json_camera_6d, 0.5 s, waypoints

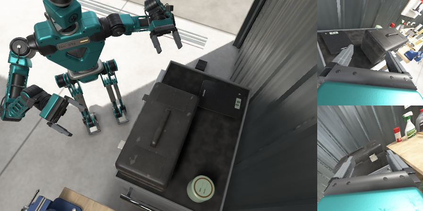R -301 57 790, 86 47 -18, -50 86 -13, 94. L 47 -251 944, 35 93 -8, -87 29 -40, 94. Camera 964, 4 -46 -89
{"right": {"position": [-0.301, 0.057, 0.790], "rotation": [-0.095, -0.200, -0.975, -0.497, 0.858, -0.128], "gripper": 0.094}, "left": {"position": [0.047, -0.251, 0.944], "rotation": [0.346, -0.210, -0.915, -0.870, 0.294, -0.396], "gripper": 0.094}}

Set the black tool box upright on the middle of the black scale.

{"right": {"position": [-0.243, 0.235, 0.762], "rotation": [0.090, -0.489, -0.867, -0.455, 0.755, -0.473], "gripper": 0.094}, "left": {"position": [0.110, -0.179, 0.976], "rotation": [0.436, -0.234, -0.869, -0.642, 0.596, -0.483], "gripper": 0.094}}
